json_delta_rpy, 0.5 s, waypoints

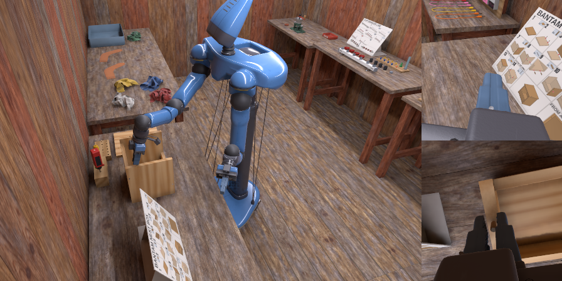R 671 170 282, 25 -5 -97, -20 -98 0, 14. L 402 554 275, 67 69 -27, 72 -70 0, 0. Base. Camera 973 1380 1300, -42 -69 -60, -86 51 2

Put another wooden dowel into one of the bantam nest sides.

{"right": {"position": {"x": -2.2, "y": 0.8, "z": 11.1}}, "left": {"position": {"x": -0.4, "y": -0.1, "z": 0.2}}, "base": {"forward": -0.1, "left": 0.1, "turn_left": 0.0}}
